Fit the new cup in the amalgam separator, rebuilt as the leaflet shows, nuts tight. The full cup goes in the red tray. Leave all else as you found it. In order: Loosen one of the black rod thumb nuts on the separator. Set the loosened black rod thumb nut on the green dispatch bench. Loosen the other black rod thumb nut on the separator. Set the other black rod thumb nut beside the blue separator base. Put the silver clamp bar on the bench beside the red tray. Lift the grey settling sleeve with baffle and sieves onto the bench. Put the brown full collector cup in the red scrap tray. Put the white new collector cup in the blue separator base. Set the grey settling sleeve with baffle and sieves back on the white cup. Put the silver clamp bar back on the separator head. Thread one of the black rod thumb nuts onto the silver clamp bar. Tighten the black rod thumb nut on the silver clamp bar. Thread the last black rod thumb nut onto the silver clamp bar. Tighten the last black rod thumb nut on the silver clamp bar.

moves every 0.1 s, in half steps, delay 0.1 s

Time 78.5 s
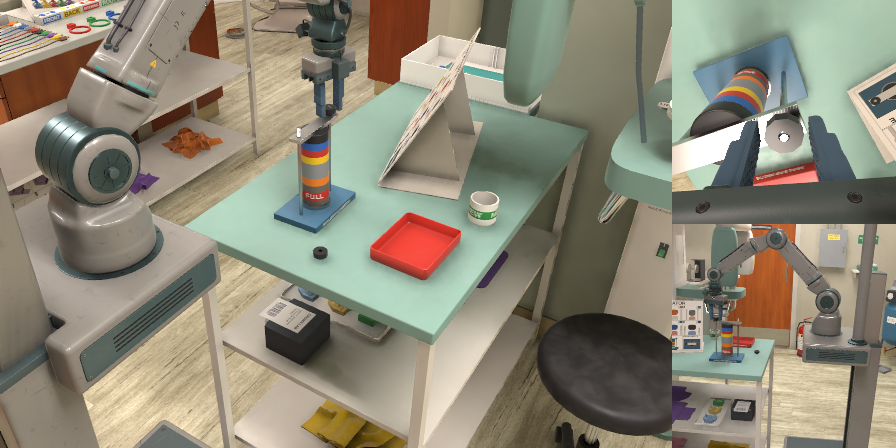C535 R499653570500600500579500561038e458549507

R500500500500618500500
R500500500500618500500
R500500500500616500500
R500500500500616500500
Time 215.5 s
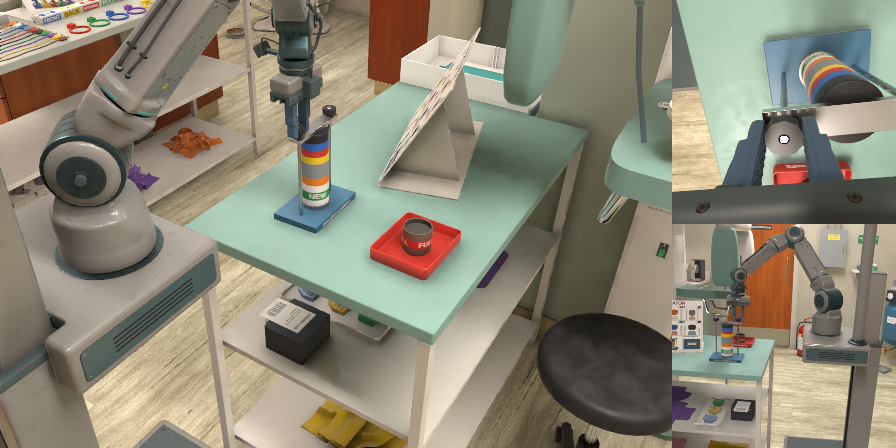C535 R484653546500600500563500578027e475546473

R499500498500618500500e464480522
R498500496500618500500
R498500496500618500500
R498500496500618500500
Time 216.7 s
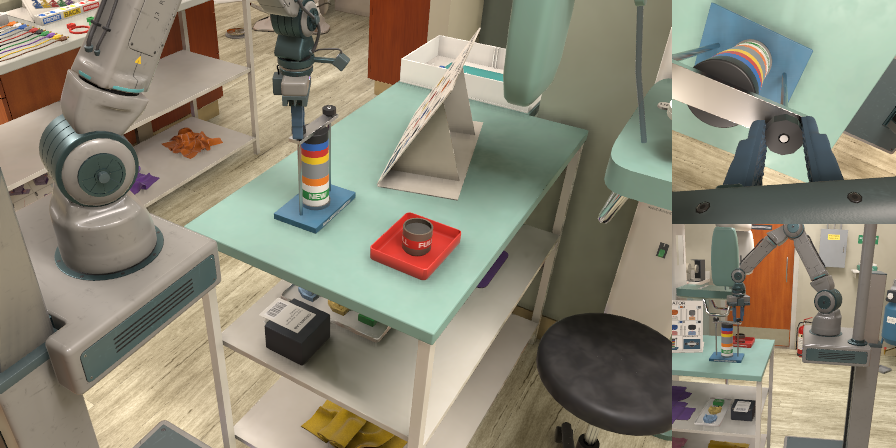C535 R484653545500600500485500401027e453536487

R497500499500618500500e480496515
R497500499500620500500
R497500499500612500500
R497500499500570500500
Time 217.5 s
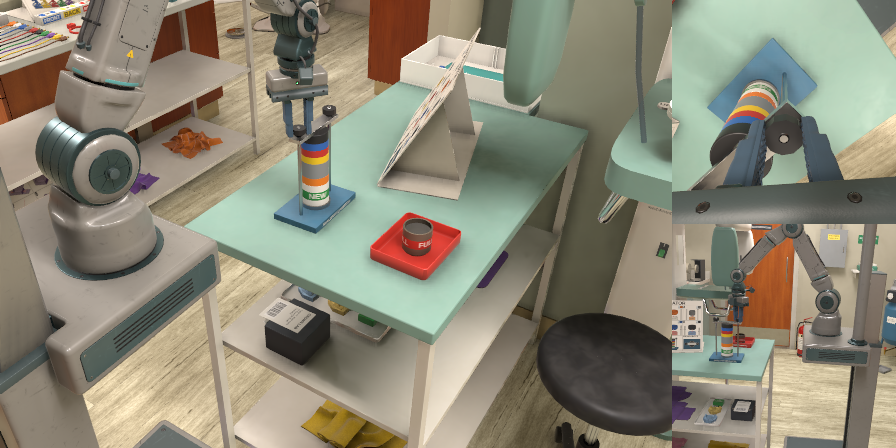C535 R484653545500600500406500467027e447535492

R497500499500402500500
R499500498500380500500
R499500498500380500500e529504477
R500500500500382500500
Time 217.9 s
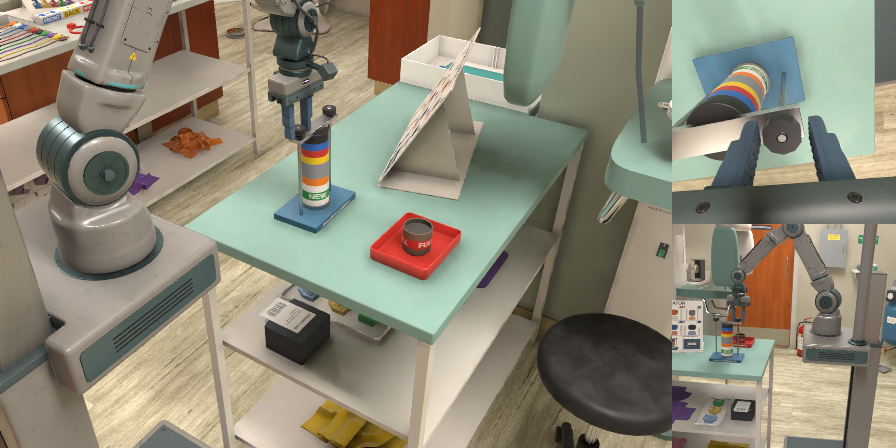C535 R484653545500600500456500410038e451536488

R502500499500382500500
R500500500500380500500
R500500500498380501500
R500500500498382501500e533510479
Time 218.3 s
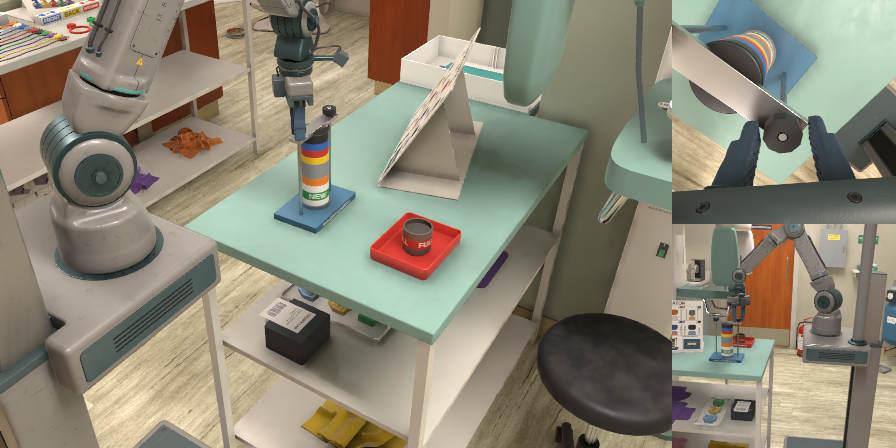C535 R484653545500600500541500409038e457537485

R500500500500382500500
R500500500500382500500
R500500500500382500500
R500500500500382500500e537516475
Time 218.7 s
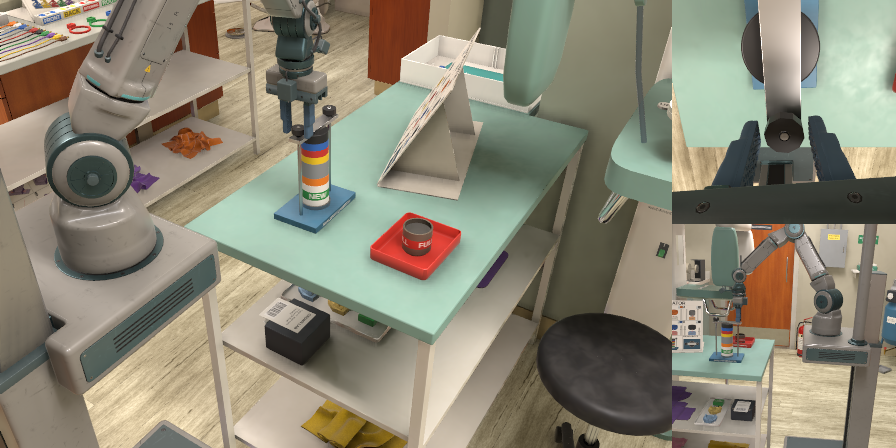C535 R484653545500600500596500473038e463539480

R500500500500382500500
R500500500500382500500
R500500500499382498500
R500500500499382498500e541526474
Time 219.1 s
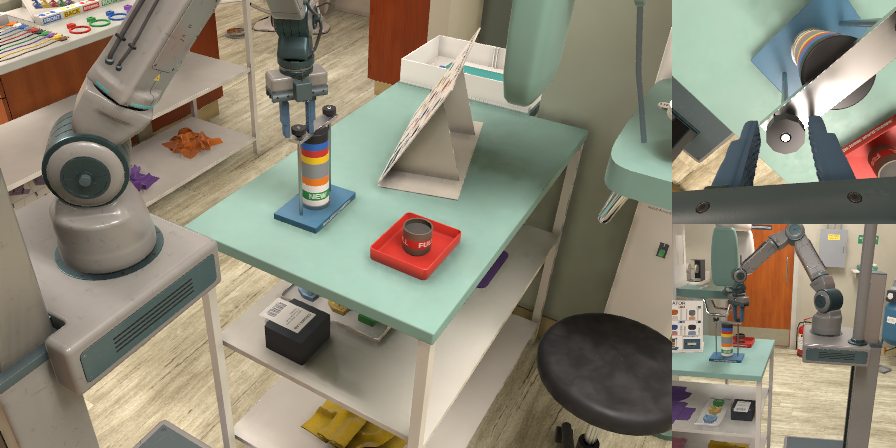C535 R484653545500600500583500556038e471543475

R500500500500382500500
R502500499498382501500
R500500500500382500500
R498500501500382500500
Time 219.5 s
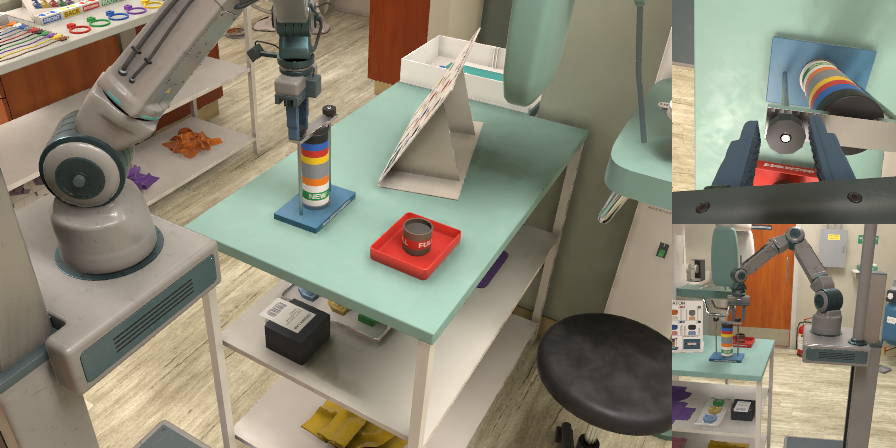C535 R484653545500600500511500599038e480549470

R500500500500382500500e544540475
R502500499500380500500
R502500499500382500500
R500500500500382500500
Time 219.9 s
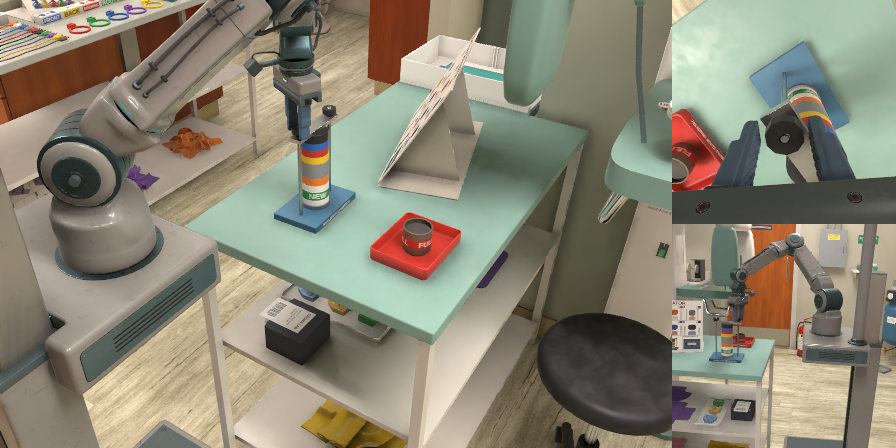C535 R484653545500600500431500572038e488558465

R498500501499390498480e535544485
R500500500499430498500
R500500500500474500500
hold
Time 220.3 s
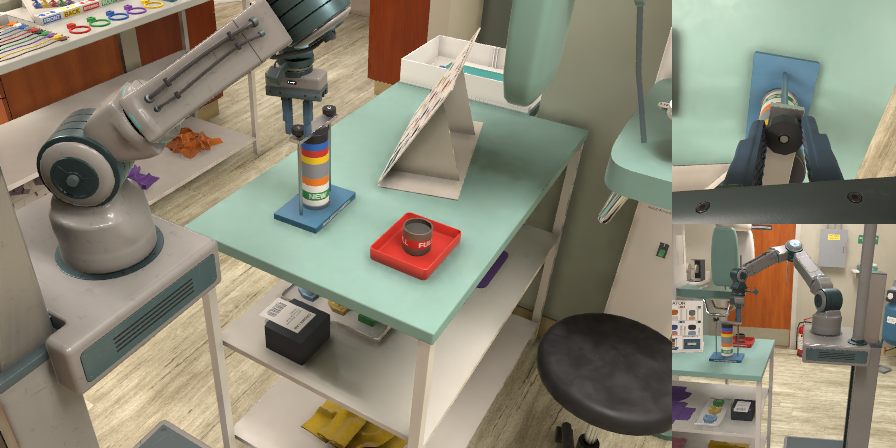C535 R484653545501600500404501527027e493563463

R500500500500508500500
R500500500500546500500
R500502500500588500500
R500502500501608502500
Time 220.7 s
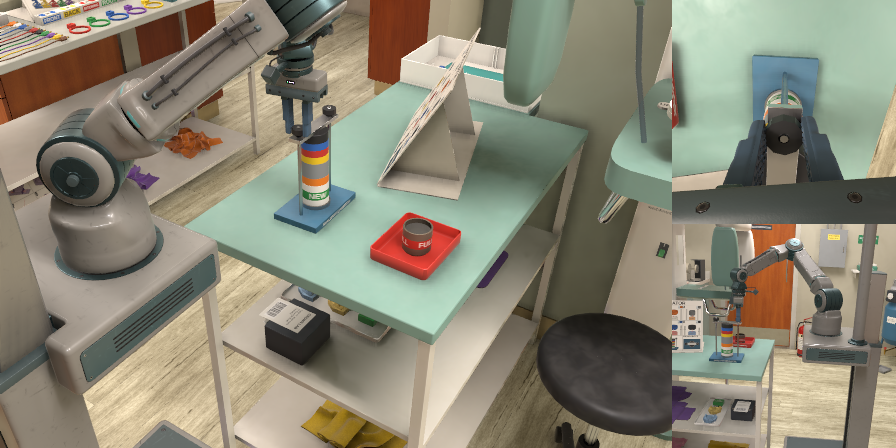C535 R484653545501600500417501556027e490560464

R500502500501612502500
R500502500500612500500e466464517
R500502500500612500500
R500502500500612500500
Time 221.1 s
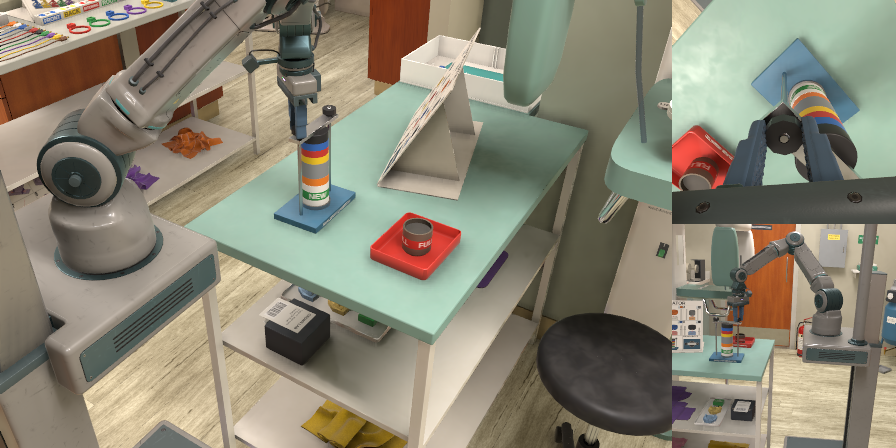C535 R484653545500600500475500597027e485554467

R499502498500612500500
R499502498500612500500e463470520
R499502498500612500500
R499502498500612500500
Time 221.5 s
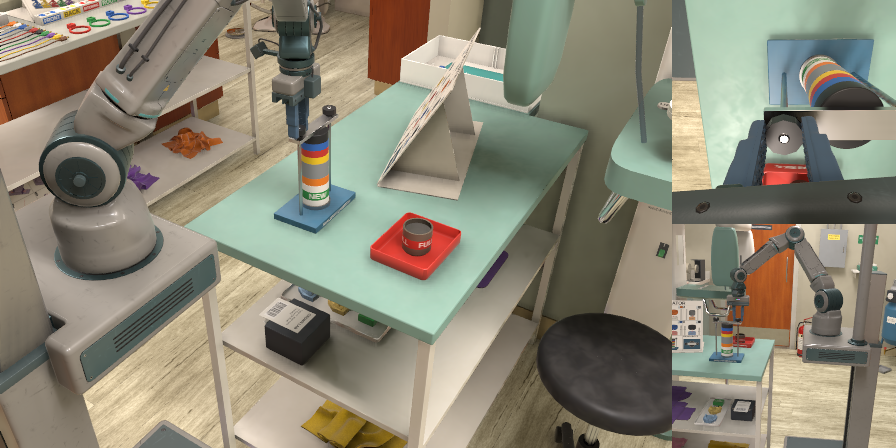C535 R484653546499600500562500578027e475545473

R499502498500612500500
R498502496500612500500e466480521
R498502496500612500500
R498502496500612500500
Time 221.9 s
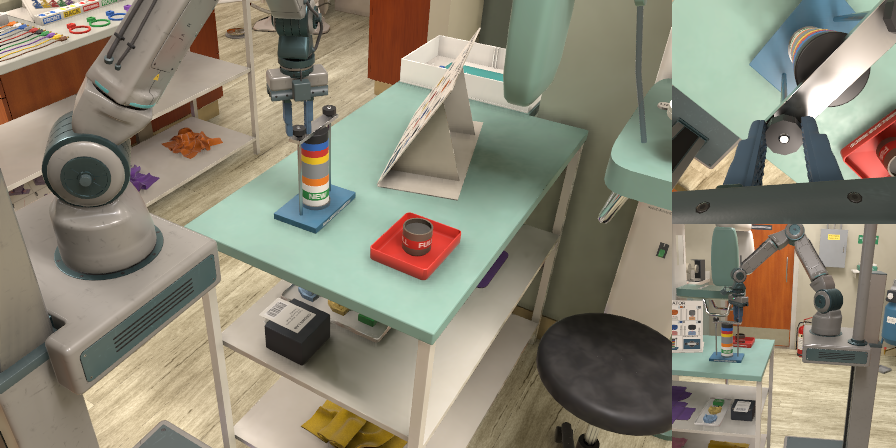C535 R484653546500600500600500508027e467541478

R498502496500612500500
R498504496498612501500
R497504497500612500500e474490520
R497504497500612500500
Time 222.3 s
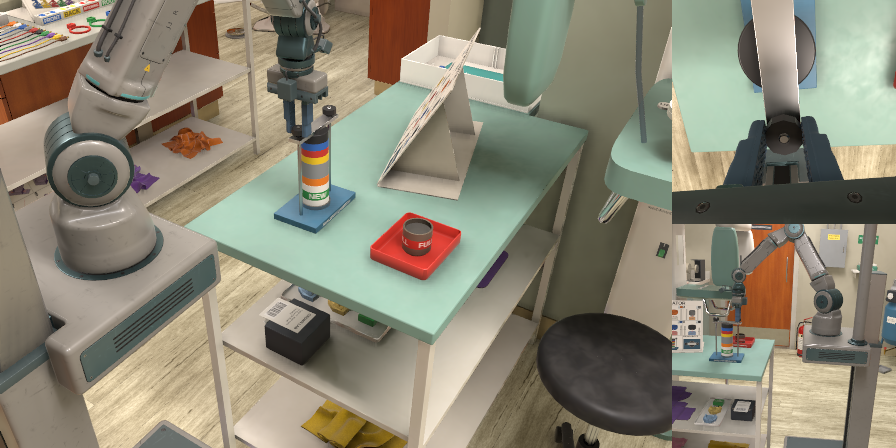C535 R485653546500600500573500432027e460538482

R497504497501612502500
R497504497501612502500
R497504497501612502500
R497504497501612502500
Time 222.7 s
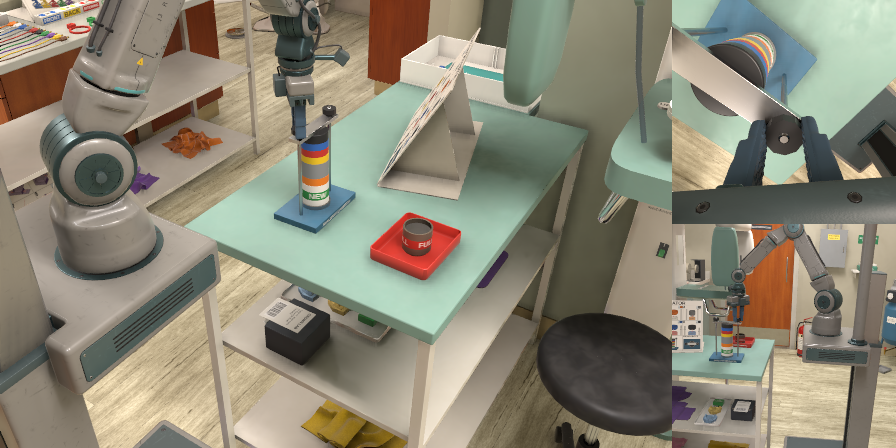C535 R485653545500600500510500401027e455536486

R497504497501612502500e480498515
R497504497501612502500
R497504499500612500500
R497504499500612500500
